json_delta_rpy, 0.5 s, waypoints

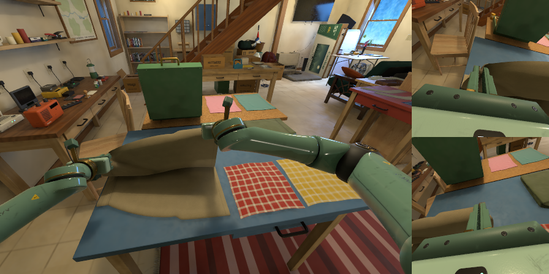R 643 -230 1029, 90 -15 -41, -17 -99 -1, 3. L 731 171 927, 90 -17 -41, -18 -98 0, 10. Base. Head -20 34. Camera 174 -30 1332, 77 -28 -57, -34 -94 0

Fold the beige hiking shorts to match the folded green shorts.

{"right": {"position": {"x": -50.3, "y": 9.3, "z": -27.8}, "rotation": {"roll": -2.3, "pitch": -11.2, "yaw": 0.1}, "grip": 0.00}, "left": {"position": {"x": -14.4, "y": 2.1, "z": -18.5}, "rotation": {"roll": -2.5, "pitch": -11.5, "yaw": 0.4}, "grip": 0.05}, "base": {"forward": -0.1, "left": 0.1, "turn_left": 0.0}}
